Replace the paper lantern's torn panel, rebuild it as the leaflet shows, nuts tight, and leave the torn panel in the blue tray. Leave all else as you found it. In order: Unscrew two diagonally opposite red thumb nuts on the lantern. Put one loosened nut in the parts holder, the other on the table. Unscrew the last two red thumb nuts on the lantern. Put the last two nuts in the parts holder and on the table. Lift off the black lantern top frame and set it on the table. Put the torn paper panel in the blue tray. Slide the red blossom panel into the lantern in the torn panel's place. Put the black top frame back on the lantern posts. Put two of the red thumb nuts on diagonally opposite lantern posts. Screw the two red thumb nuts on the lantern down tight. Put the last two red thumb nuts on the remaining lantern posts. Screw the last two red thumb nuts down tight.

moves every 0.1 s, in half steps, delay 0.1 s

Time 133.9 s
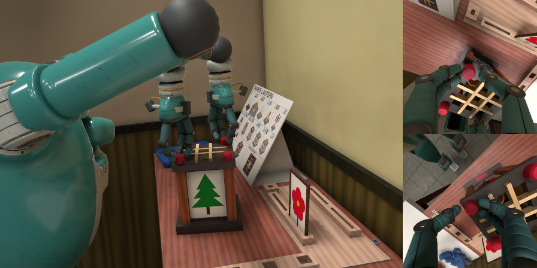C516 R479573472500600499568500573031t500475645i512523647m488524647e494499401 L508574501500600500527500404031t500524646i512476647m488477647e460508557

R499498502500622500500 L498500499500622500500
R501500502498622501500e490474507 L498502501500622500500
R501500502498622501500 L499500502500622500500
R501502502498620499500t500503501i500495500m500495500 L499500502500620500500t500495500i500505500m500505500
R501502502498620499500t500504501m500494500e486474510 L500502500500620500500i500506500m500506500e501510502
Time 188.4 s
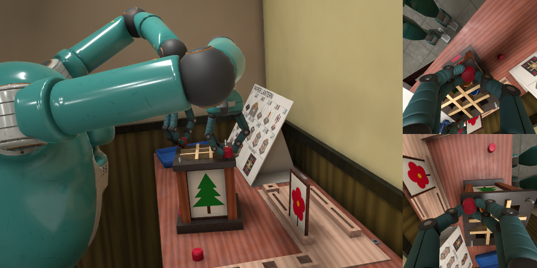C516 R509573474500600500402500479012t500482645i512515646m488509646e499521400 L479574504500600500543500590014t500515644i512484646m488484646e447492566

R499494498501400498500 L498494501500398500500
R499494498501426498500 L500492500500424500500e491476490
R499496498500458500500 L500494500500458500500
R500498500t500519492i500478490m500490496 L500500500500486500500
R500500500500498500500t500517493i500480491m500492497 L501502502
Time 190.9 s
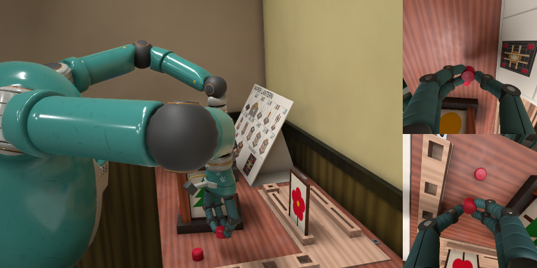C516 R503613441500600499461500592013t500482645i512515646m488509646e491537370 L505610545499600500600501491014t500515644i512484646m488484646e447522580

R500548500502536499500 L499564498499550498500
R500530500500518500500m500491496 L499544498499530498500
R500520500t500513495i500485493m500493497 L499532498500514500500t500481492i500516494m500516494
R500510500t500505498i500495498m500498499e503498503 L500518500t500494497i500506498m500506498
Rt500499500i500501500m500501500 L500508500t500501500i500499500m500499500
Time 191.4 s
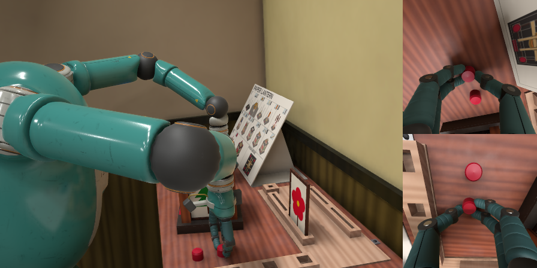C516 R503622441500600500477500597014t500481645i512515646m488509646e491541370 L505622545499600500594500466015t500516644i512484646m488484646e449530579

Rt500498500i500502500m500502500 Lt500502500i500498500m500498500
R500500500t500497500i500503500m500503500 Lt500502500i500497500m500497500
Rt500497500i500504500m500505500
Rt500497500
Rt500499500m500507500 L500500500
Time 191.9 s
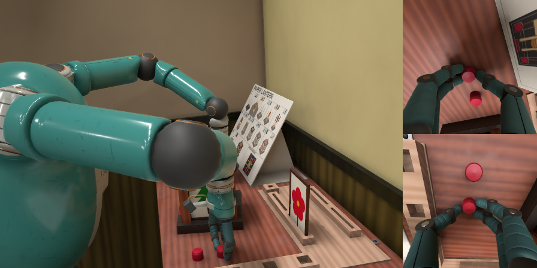C516 R503622441500600500476500597023t500477645i512520646m488514646e491541370 L505622545500600500594500467021t500519644i512480646m488481646e449530579

Rt500501500m500507500 Lt500501500m500499500
R500498500500502500500i500501500m500506500 L500498500t500502500i500499500
R500488500500510500500 L500488500500506500500t500503501m500498501
R502474501500522500500m500500501 L500474500500512500500t500506501i500495501m500495501
R509450503500540500500t500504499i500497499m500496499 L500450500500520500500t500514501i500487501m500486501
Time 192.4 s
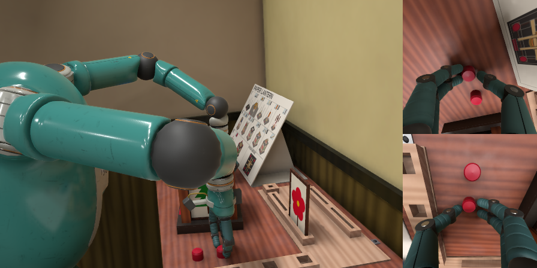C516 R503619441500600500484500599026t500478645i512521646m488521647e491540370 L505619545500600500593500463026t500522645i512479646m488479647e448528579

R519428507500556500500t500501500i500499500m500499500 L500428500500528500500t500521500i500479500m500479500
R540414515499566498500t500506498i500496499m500496498 L502412499500534500500t500526500i500474500m500474500
R561408524498572501500t500499501i500500501m500501501 L499406498500536500500t500527500i500472500m500472500e485448505
R585406533498572501500 L500404500500536500500t500527500i500473500m500472500e486448502
R602404543500572500500m500502501 L500402494500538500500t500527499i500474499m500475499
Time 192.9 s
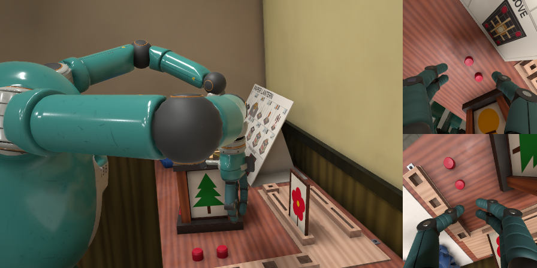C516 R516596446500600500543500590022t500480645i512519646m488519647e493530375 L505596545500600500577500437097t500558646i512444647m488443648e444516581

R609406545500572500500t500499500 L495404476501538502500t500517499i500482499m500483499
R609410543500570500500 L491402455501536502500t500510499
R604428540499570498500e521466585 L487408427500536500500t500503500
R597450538499570498500e516472589 L482418403502536499500t500501500
R576478530499566498500 L478440392502536501500t500499500
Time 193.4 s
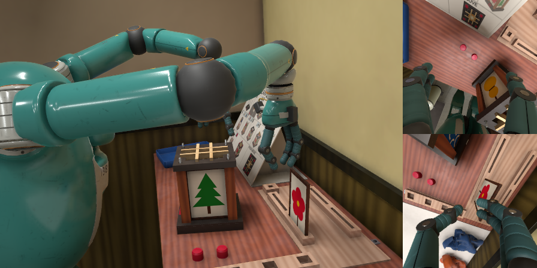C516 R543575457499600501590501545024t500479645i512520647m488520647e499522397 L502572530501600501551500414126t500576645i512426646m488426647e445505576

R553498518499556498500 L477460388502536501500
R529512508498538499500 L477484386501536502500e541482440
R511510503499520498500 L477494388501536502500
L477500394501536502500
L480502404500534500500
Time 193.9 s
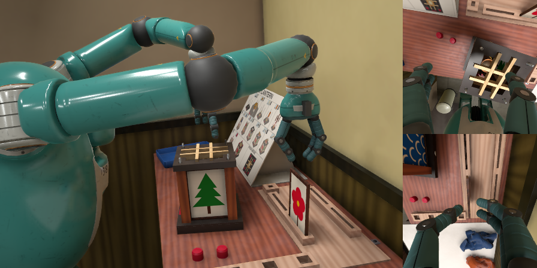C516 R550576460500600500599500515024t500479645i512520647m488520647e500523404 L496566500500600503519503402126t500575645i512426646m488426647e455501560

L485506427500532500500
L491510455500526500500
L496510478500516500500
L500508494498508501500
L500506500
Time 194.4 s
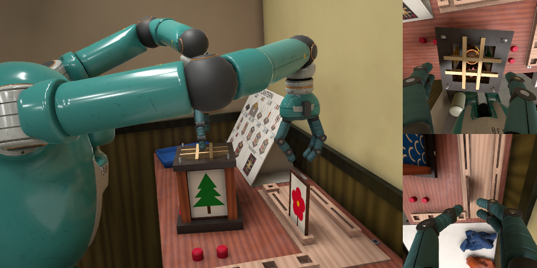C516 R550576460500600500599500515024t500479645i512520647m488520647e500523404 L493568489500600503499503400126t500575645i512426646m488426647e460502553

L500502500
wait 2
Lt500502499i500499499m500498499
Lt500509496i500491496m500491496
Lt500518488i500481489m500481489
Lt500523483i500476485m500476485
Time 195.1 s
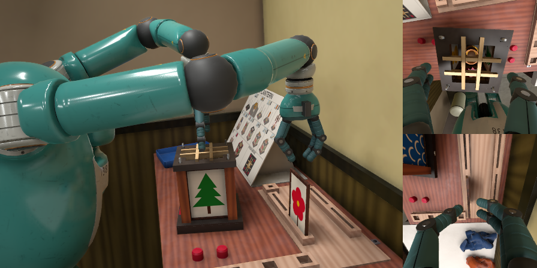C516 R550576460500600500599500515024t500479645i512520647m488520647e500523404 L493569489500600503499503400126t500583641i512418643m488418643e460502553

Lt500519484i500480485m500479485
Li500488491
Lm500494495
hold
hold
L501514502t500495505i500506504m500506504
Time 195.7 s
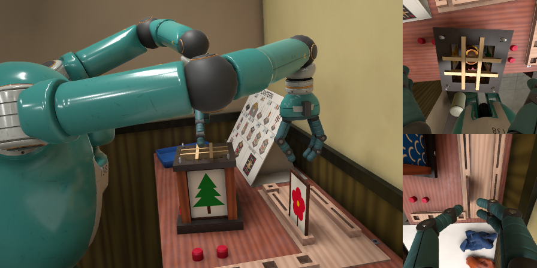C516 R550576460500600500599500515024t500479645i512520647m488520647e500523404 L493569489500600503499503400126t500602626i512398629m488397628e460502553

L501530502
L500544500
L500546500500498500500t500494505i500505503m500505503
L500540500t500494505i500505503m500505503
R500500500 L500530500t500494505m500505503e503508497
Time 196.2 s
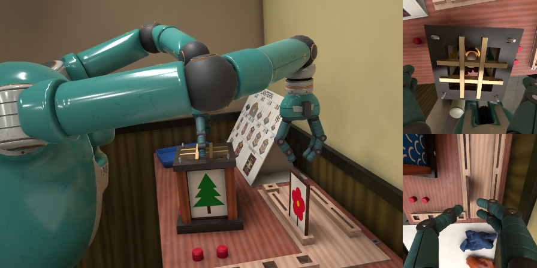C516 R550576460500600500599500515024t500479645i512520647m488520647e500523404 L493578489500600503500503400126t500595632i512405633m488405633e462508553

L500516500t500494504i500504502m500504502
Lt500494504i500504502m500504502
Lt500495504i500504502m500505503
Lt500501500i500505504m500505504
hold
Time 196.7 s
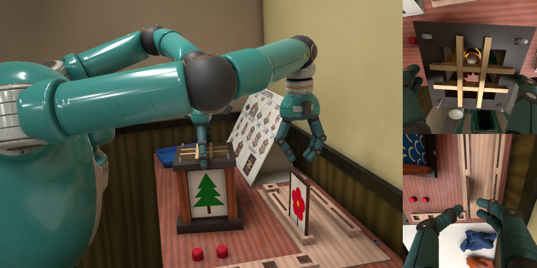C516 R550576460500600500599500515024t500479645i512520647m488520647e500523404 L493581489500600503500503400126t500588637i512411637m488411637e462508553

Lt500502498i500504503m500504503
Li500505504m500505504
Li500505503m500505503
Li500505503m500505503
L498500501i500506503m500506503
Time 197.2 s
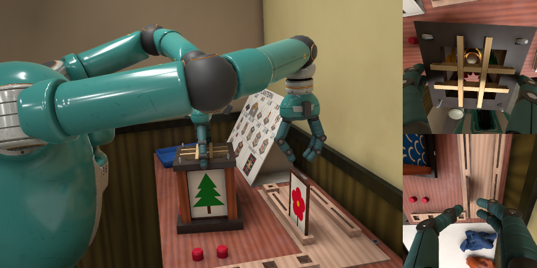C516 R550576460500600500599500516024t500479645i512520647m488520647e500523404 L493581489500600503500503400126t500591635i512417642m488417642e462508553

Li500501500m500501500
L500502500t500493504i500505502m500505502
Lt500485508i500510504m500510504
Lt500480509i500515506m500515506
L500494500i500516506m500515506
L500484500t500483508m500515506
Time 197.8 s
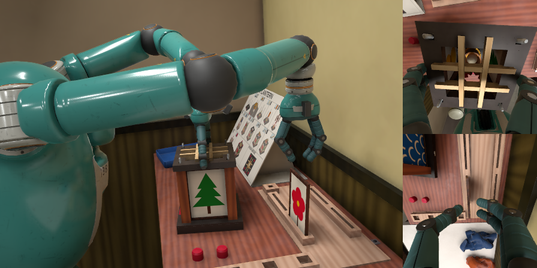C516 R550576460500600500599500515024t500479645i512520647m488520647e500523404 L493581489500600503500503400126t500588637i512420643m488420643e462507553

L500462500m500516506
L500436500
L501426502
L498430507
L494450521
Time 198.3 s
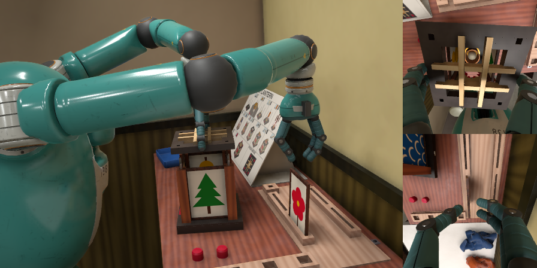C516 R550576460500600500599500515024t500479645i512520647m488520647e500523404 L493566490500600503500503400126t500588637i512420643m488420643e459501554

L487472541
L476488568
L468496589e449494576
L464498603
L461498608
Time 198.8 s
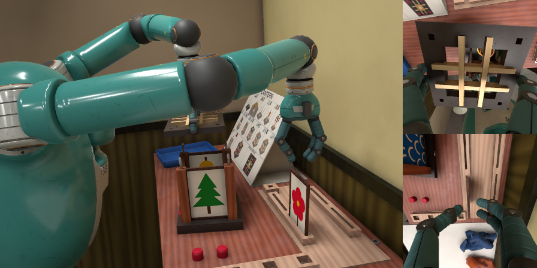C516 R550576460500600500599500516024t500479645i512520647m488520647e500523404 L486562509500600502500502400126t500588637i512420643m488420643e447499570

L462506609
L462518611
L465538600e426520562
L469562586e436524550
L477582563
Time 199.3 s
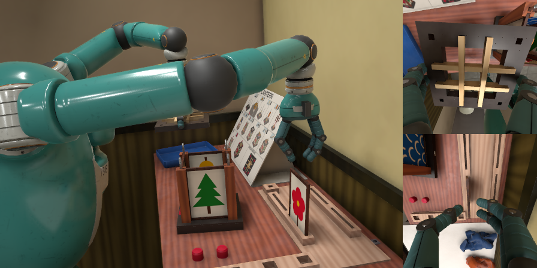C516 R550576460500600500599500516024t500479645i512520647m488520647e500523404 L477570536500600502500502400126t500588637i512420643m488420643e427504589

L487592539
L493596519
L498596507
L498596501e522538498
L500596500
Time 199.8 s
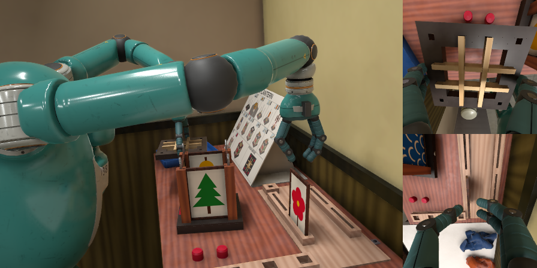C516 R550576460500600500599500515024t500479645i512520647m488520647e500523404 L475596542500600503500503400126t500588637i512420643m488420643e428515593

L500596500
L500592500
L499580498
L498560499
L500542500
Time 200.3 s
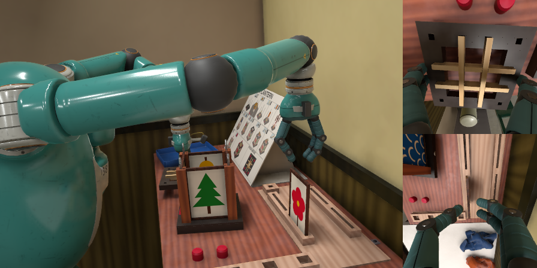C516 R550576460500600500599500516024t500479645i512520647m488520647e500523404 L475618541500600503500503400126t500588637i512420643m488420643e433527591

L500528500
L500520500t500492504i500508503m500507503
L500512500t500499500i500500501m500500501
L500506500t500501499i500498499m500498499
Lt500502498i500497498m500498498
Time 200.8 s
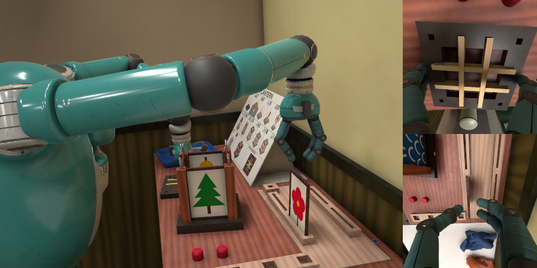C516 R550576460500600500599500515024t500479645i512520647m488520647e500523404 L475623541500600503500503400126t500590636i512418642m488418643e434530591

Lt500503498i500498498m500498498
hold
hold
L500488500t500499501i500495497m500495496e501486498
L500472500t500497503i500503502m500503502
L500448500t500489508i500511506m500511506
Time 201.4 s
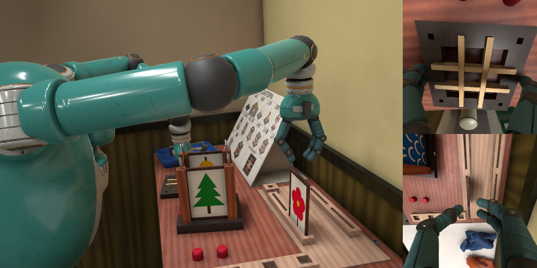C516 R550576460500600500599500516024t500479645i512520647m488520647e500523404 L475622542500600503500503400126t500592634i512415640m488415640e434528591

L500428500t500488508i500512507m500510507
L500412500t500487509i500511505m500511505
L500406500t500488505i500510502m500511502
L500404500t500489503i500513501m500511501
L502402499t500490501i500512500m500512500
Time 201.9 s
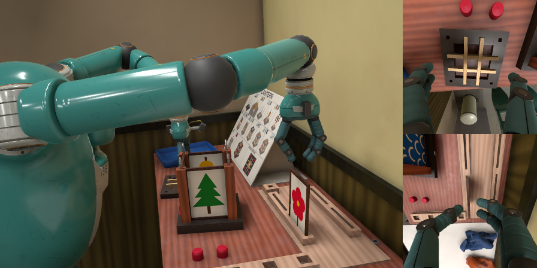C516 R550576460500600500599500516024t500479645i512520647m488520647e500523404 L475600541501600503500503400126t500575645i512431647m488431647e428516593

L500404500t500494500i500511500m500511500e480450497
L501402496501496502500t500493500i500511500m500511500
L501408483500484500500t500491500i500511500m500511500
L504414463500470500500t500490500i500511500m500511500
L506434436500448500500t500490500i500511500m500511500
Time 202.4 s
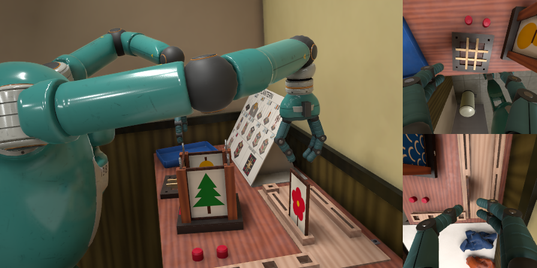C516 R550576460500600500599500515024t500479645i512520647m488520647e500523404 L475575539501600503508502400096t500562646i512449647m488448647e426505591

L507458412499428498500t500491500i500511500m500511500e555464452
L508480395499412498500t500491500i500512500m500512500e566466441
L508494387498404499500t500491500i500512500m500512500e571472431
L508500385497402497500t500490500i500512500m500512500e569474423
L506502386498402499500t500490500i500512500m500512500e565474416
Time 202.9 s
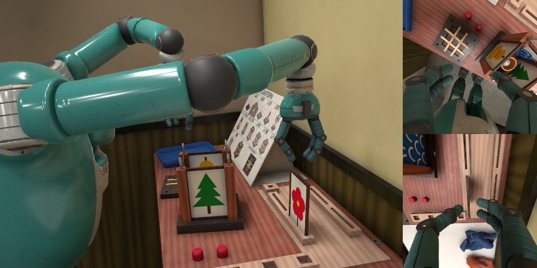C516 R550576460500600500599500515024t500479645i512520647m488520647e500523404 L477567513500600502573501431066t500548646i512465647m488465647e443496574

L508500393498408499500t500490500i500513500m500512500e554472415
L506500407498420499500t500489500i500506500m500506500
L503506432498440499500t500488500i500506500m500506500
L502508458498460499500t500488500m500504500
L503518480498482499500t500488500
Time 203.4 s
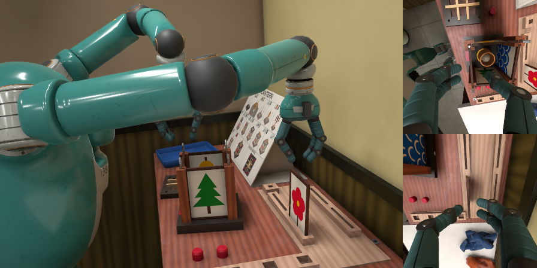C516 R550576460500600500599500515024t500479645i512520647m488520647e500523404 L478568489500600501600500495037t500532646i512478647m488477647e453491556

L501526496500494500500t500495499i500505499m500506499
L500520500t500497500i500500499m500501500
L500508500t500497500
Lt500497500i500498500
Lm500499500
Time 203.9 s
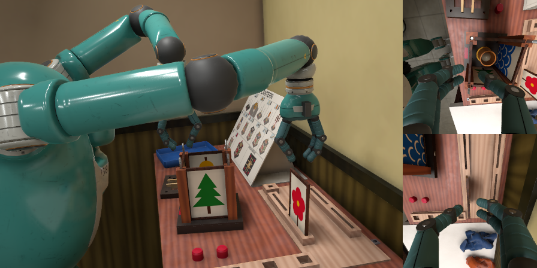C516 R550576460500600500599500515024t500479645i512520647m488520647e500523404 L478572488500600501600500500025t500522646i512481646m488481647e455493555

hold
hold
R499514498 L501512502
R497528497t500504500i500495500m500495500 L501526502t500495500i500503500m500505500
R496542495t500505500 L501542502i500504500
R497548497i500495500m500494500 L501548502t500495500i500504500m500505500
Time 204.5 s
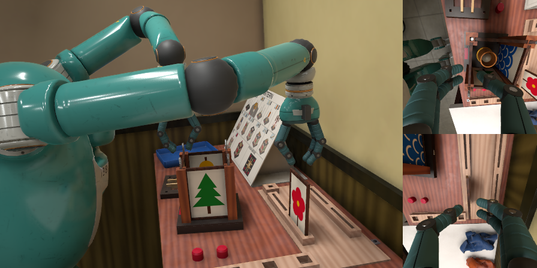C516 R550580459500600500599500515020t500481645i512518647m488518647e500526403 L478575488500600501600500500020t500519646i512481646m488482647e456496555

R498544499t500505500i500495500m500494500 L498546501t500495500i500504500m500506500
R498532501t500505500i500495500m500494500 L500538500t500495500i500504500m500505500
R498516501i500494500m500494500 L500524500t500495500i500504500m500506500
Rt500505500i500494500m500494500 L500512500t500495500i500504500m500506500
Rt500505500i500494500m500494500 Lt500495500i500504500m500506500
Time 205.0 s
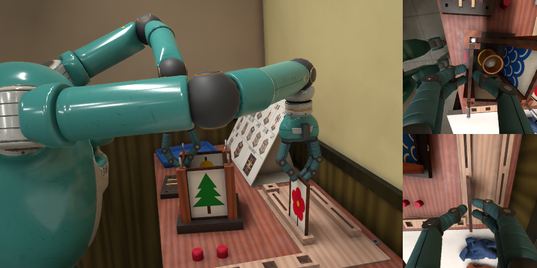C516 R550588459500600500599500516005t500488645i512510647m488510647e501530402 L478585488500600501600500500006t500512646i512487646m488490647e458500554

Rt500501500i500497499m500498499 Lt500499500i500504501m500501500
Rt500505497i500496497m500495497 Lt500500499i500504500
Rt500511494i500492495m500491495 Li500505500
R502500499t500515492i500489495m500488494 Lt500495498i500502499m500505498
Rt500514493m500489495 Lt500489496i500505498m500509497
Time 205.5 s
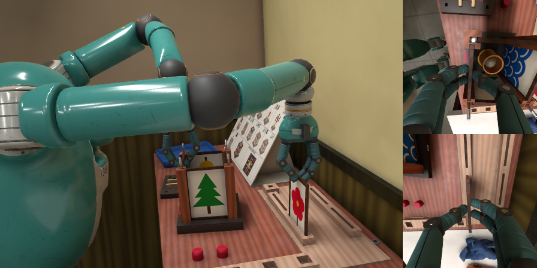C516 R550588459500600500599500515001t500489645i512508646m488507646e501530402 L478585488500600501600500500004t500512646i512491647m488491647e458500554

Lt500484493i500509495m500512495
Lt500483492i500511494m500513494
Lt500484493i500511495
Lt500485493m500513494
hold
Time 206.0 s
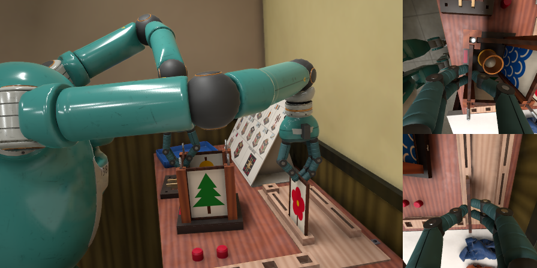C516 R550588459500600500599500516001t500490645i512508646m488507646e501530402 L478585488500600501600500500001t500509645i512491646m488492647e458500554

L500498500
L500488500
L500474500e490480503
L500450500e484470503
R500498500 L500428500e478464509
